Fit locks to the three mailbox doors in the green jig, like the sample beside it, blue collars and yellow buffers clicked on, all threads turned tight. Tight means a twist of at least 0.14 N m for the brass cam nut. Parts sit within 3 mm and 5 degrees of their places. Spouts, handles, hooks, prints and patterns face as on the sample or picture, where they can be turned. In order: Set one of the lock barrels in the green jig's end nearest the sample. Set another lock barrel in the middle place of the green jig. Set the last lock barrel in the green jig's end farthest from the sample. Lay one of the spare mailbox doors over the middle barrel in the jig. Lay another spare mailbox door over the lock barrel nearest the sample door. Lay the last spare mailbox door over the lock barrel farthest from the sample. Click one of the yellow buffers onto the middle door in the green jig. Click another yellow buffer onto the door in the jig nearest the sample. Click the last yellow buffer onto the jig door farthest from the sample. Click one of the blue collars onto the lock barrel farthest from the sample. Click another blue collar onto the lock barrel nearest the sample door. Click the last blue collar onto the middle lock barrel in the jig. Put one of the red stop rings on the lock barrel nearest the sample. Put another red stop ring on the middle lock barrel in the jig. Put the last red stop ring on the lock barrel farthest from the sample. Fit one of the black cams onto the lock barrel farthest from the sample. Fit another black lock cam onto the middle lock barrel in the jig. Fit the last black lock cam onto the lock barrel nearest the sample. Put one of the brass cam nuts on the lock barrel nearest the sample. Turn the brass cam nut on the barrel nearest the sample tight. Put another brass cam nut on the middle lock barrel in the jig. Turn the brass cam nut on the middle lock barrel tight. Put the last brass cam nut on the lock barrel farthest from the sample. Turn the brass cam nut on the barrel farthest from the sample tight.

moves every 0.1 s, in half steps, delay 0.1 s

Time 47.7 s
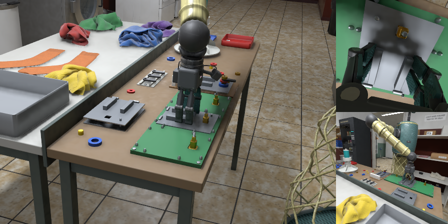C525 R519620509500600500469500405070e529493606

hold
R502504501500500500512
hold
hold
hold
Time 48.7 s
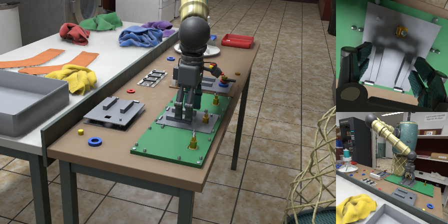C525 R519616509499600500466500406082e529491607

R454432504500558500500e507472523
R436450509501564498500e504480512
R422470508501566498500e501492503
R415488508500566500500e499506497
R413496507502566501500e497510491
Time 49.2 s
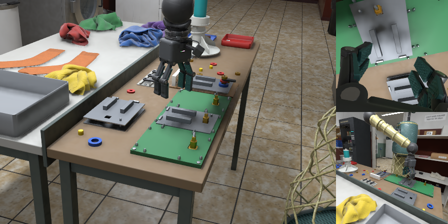C525 R505601510500600500422500437082e531484611

R413500509502564501500
R413500509499564502500
R413500507499564502500e497510484
R415502508501564503500e495516477
R425508509501556503500e495518477
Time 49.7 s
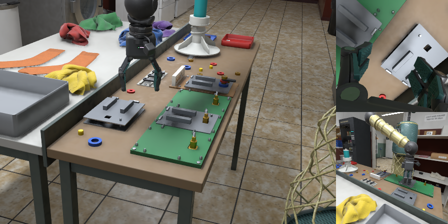C525 R481600513501600500400501495082e530487607

R439512505501544503500
R456514505499528502500
R476512503499512502500
R491510501
R499504497
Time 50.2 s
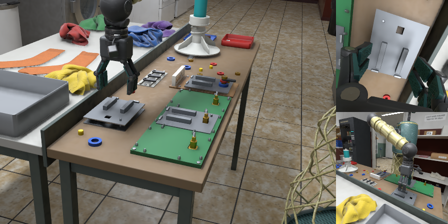C525 R466603515500600500405500531082e528492602

hold
hold
hold
hold
R500508500500500500506
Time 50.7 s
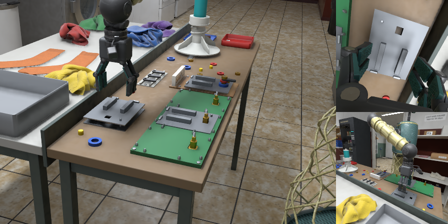C525 R466604514500600500405500530082e528492601

R500520500
R501536503
R499546502e498532493
R499544502
R502538501
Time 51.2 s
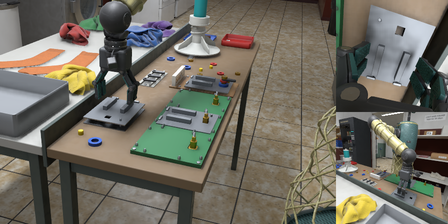C525 R466612515500600500405500530088e528496600

R500524500
R503516499
hold
R500502500
hold
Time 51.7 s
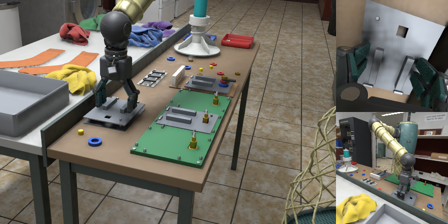C525 R466617515500600500405500530088e528500598

hold
R503498499500500500460
R503498499500500500460
R500500500500500500460
R500500500500500500460
